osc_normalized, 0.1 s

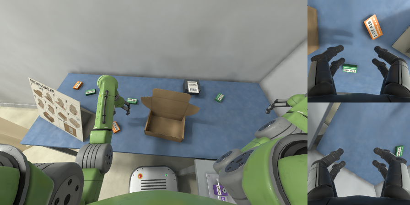R 355 -652 238, 1 0 -100, 80 60 1, 73, tips 18 -45 147, 18 44 146, -18 45 147, -18 -45 146. L 477 198 120, 0 0 -100, 0 100 0, 74, tips 18 45 147, 18 -45 146, -18 -45 146, -18 45 146. Base. Head -2 56. Camera 103 -4 768, 56 -2 -83, -3 -100 0

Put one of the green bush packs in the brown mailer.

[0.002, 0.000, -0.001, 0.000, 0.000, 0.000, -0.16, 0.000, 0.000, 0.000, 0.000, 0.000, 0.000, 0.000, 0.000, 0.000, 0.000, 0.000, 0.000, 0.000, 0.000, 0.000, 0.000, 0.000, 0.000, -0.17, 0.000, 0.000, 0.000, 0.000, 0.000, 0.000, 0.000, 0.000, 0.000, 0.000, 0.000, 0.000, 0.027, 0.002, 0.007, 0.000, 0.000]
